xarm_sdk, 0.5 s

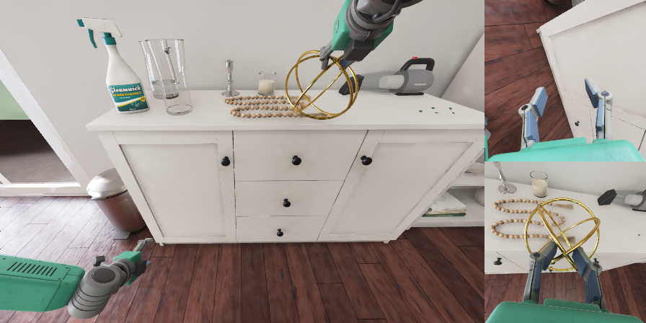R 583 -209 841, 80 -13 -58, -16 -99 0, 28. L 436 331 276, 73 -1 -68, 68 -1 73, 65. Base. Head 0 36. Camera 130 1 897, 81 0 -59, 0 -100 0
right.set_servo_cartesian([582.7, -209.3, 841.3, 179.8, -54.6, -9.1])
right.set_gripper_position(205)
left.set_servo_cartesian([435.8, 331.3, 276.2, 132.8, 0.1, 89.2])
left.set_gripper_position(473)
base.move(0.0, 0.0, 0.0)
head.move(0.0, 36.1)

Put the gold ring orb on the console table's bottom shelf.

right.set_servo_cartesian([514.4, -101.6, 841.0, 180.1, -54.7, 12.2])
right.set_gripper_position(3)
left.set_servo_cartesian([435.9, 331.3, 276.3, 132.9, 0.1, 89.0])
base.move(-0.1, 0.1, 0.0)
